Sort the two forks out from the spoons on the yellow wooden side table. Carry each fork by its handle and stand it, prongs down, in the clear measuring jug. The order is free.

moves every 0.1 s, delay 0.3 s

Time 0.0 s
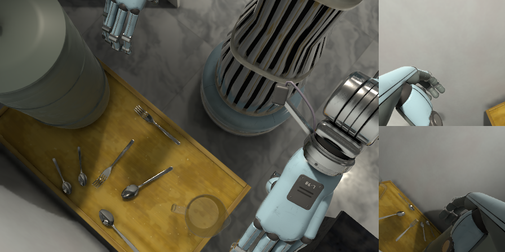C579 R473673341500600500453500412108t516523626i525655627m507655627r489656622l472656603e504634449 L530642240500600500547500588108t516477626i525345627m506345627r489344622l472344603e598647297

hold
Li499500500m500502500
Li497500500m499522502r500512503l500503502
Li494500500m498556492r499548501l502530515
Li493500500m500573472r500579478l507571508
Li494500500m502561455r501576450l509588473
Lr501545452l505561449
Lm501511481r502514471l502525457
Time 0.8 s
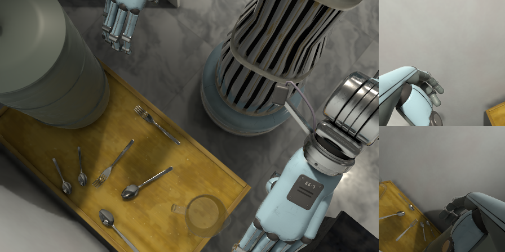C579 R473673341500600500453500412108t516523626i525655627m507655627r489656622l472656603e503634449 L530642240500600500547500588096t516477626i521345627m505384625r488375626l473362614e598647297

Lt500500499m500503494r501502495l500503477
Lt500501499r501501497l501501492
Lt500501500l501500494
Lt500503499m500500499
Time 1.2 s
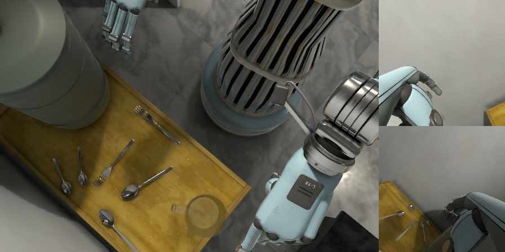C579 R473673341500600500453500412108t516523626i525655627m507655627r489656622l472656603e504634449 L530642240500600500547500588073t516477627i516345627m507430584r490436574l479439570e598647297

Ri498500500m499486502r500494502l500499501 Lr500500498l501500499
Ri495500500m498449495r499469502l501482512 Lr500500499
Ri493500500m499427475r500423483l506440514 Lt500501500
Ri493500500m501434458r501418455l509412486
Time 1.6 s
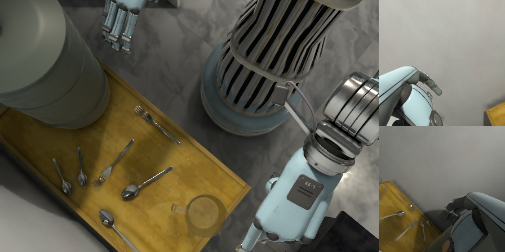C579 R473673341500600500453500412108t516523626i525655627m507655627r489656622l472656603e504634449 L530642240500600500547500588073t516477626i516345627m507431582r490437572l479439563e598647297

Rm502464465r502444453l506426450
Rr502481466
Rm501496491r501497491l500494470
Rt500500499m500498494r501499497l501500494
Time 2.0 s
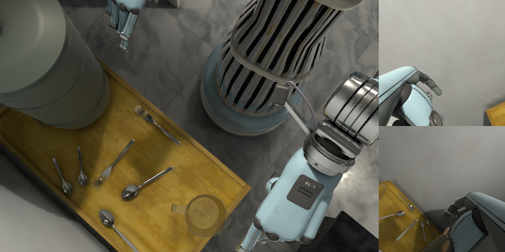C579 R473673341500600500453500412077t516523626i517655627m506577597r489572595l479578608e504634449 L530642240500600500547500588073t516477627i516345627m507431582r491437572l479439563e598647297

Rr500499497l501500497
Rm500499498r500499497l501500497
R500503500t500498500r500499497l501500498 L500503500
R500507500r500500498l501501498e501507500 L500507500e498508501
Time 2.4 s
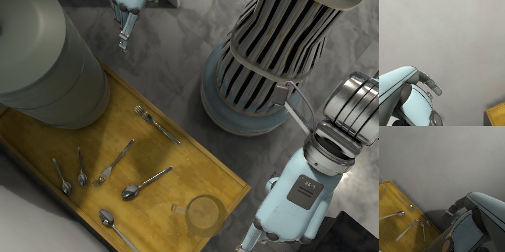C579 R473673341500600500453500412072t516524627i516655627m507570583r491564576l479560566e504634449 L530642240500600500547500588073t516477627i516345627m507431582r491437572l479439563e598647297

R501511500e500512500 L500511500e497514501
R500514500e500515500 L500514500e497517500
R500517500e501517500 L500517500e498519500
R500521500e502520500 L501522500e499522501
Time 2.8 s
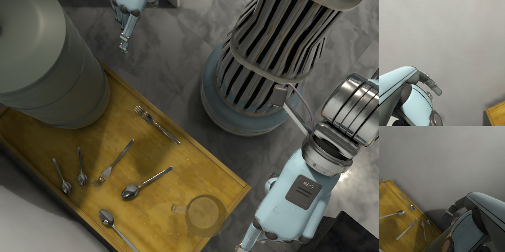C579 R473676341500600500453500412073t516523627i516655627m507569582r491563572l480560563e504636449 L530644240500600500547500588073t516477627i516345627m507431582r491437572l479439563e598648298

R500524500e503521499 L501525500e499524502
R500525500e503521499 L500525500e499524502
R501523500e502520500 L500523500e499523501
R501522500501500500500e500519499 L500520500e498522499
